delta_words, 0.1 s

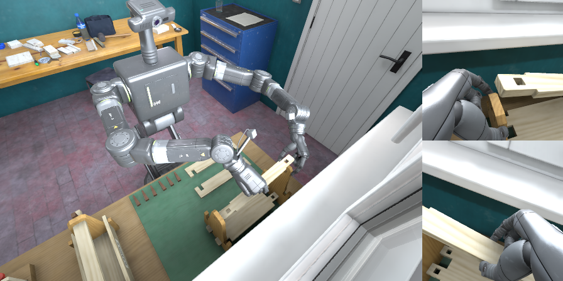R 174 646 352, 32 92 24, 60 0 -80, 19, tips 15 23 124, 15 70 125, 6 45 63, -10 43 56, -22 42 51. L 309 678 454, -52 75 -40, -61 1 80, 34, tips 15 -14 124, 16 -83 125, 6 -45 63, -10 -43 56, -22 -42 51. Base. Camera 880, 1 75 66, 100 -1 0

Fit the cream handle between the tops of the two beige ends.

R left 5 near 4 tipaway 0 close 15t501519495i502481495m500500500r500500500l501499501 L down 1 tipaway 0 close 15t500479497i502521497m500500500r500500500l500500500 B500500500
